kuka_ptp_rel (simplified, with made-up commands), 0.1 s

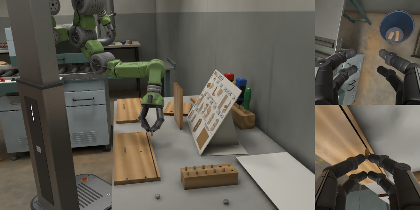R joints 82 -20 53 63 10 -106 15, 39 -611 92, -38 -19 -91, 44 -90 0, 5, tips 18 -11 146, 18 9 145, -18 7 145, -18 -8 145. L joints 10 -7 89 51 47 -129 94, 598 290 413, 49 9 -87, -45 -83 -34, 40, tips 18 28 147, 18 -28 147, -18 -27 147, -18 28 147. Torso joints 780. Base. Camera -747 -1374 553, 70 64 -31, 67 -74 -3

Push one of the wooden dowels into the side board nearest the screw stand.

R: PTP_REL {A1 -0.65, A2 -2.35, A3 0.28, A4 1.98, A5 -0.33, A6 0.71, A7 -1.04}
R: GRIP(0.0)
